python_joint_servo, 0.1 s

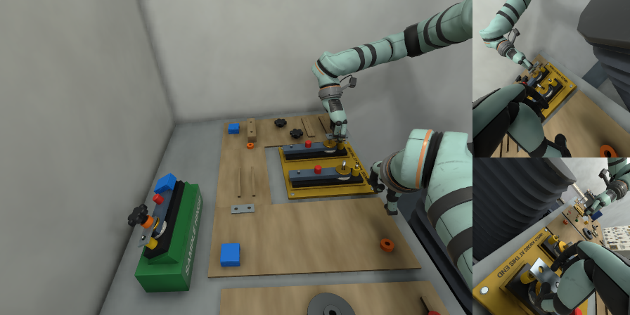R joints -5 65 -4 114 124 -91 -47, 291 -337 61, -2 0 -100, -1 100 0, 12, tips 14 22 91, 15 56 91, 6 37 53. L joints 65 34 -77 120 76 -62 26, 290 -55 98, -1 0 -100, 1 100 0, 30, tips 13 -10 91, 13 -69 91, 5 -36 62. Torso joints 286. Base. Camera 528 300 501, 8 -79 -60, -99 -2 -11
right.servo_j([-0.096, 1.130, -0.066, 1.988, 2.163, -1.589, -0.819])
right.gripper.move(0.012)
right.move_thumb(0.014, 0.022, 0.091)
right.move_index(0.015, 0.056, 0.091)
right.move_middle(0.006, 0.037, 0.053)
left.servo_j([1.134, 0.595, -1.341, 2.102, 1.326, -1.084, 0.456])
left.gripper.move(0.030)
left.move_thumb(0.013, -0.010, 0.091)
left.move_index(0.013, -0.069, 0.091)
left.move_middle(0.005, -0.036, 0.062)
torso.move(0.286)
base.move(0.000, 0.000, 0.000)

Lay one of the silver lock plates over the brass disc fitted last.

right.servo_j([-0.096, 1.122, -0.071, 1.983, 2.155, -1.588, -0.825])
right.gripper.move(0.000)
right.move_thumb(0.014, 0.031, 0.087)
right.move_index(0.016, 0.047, 0.087)
left.move_thumb(0.012, -0.010, 0.091)
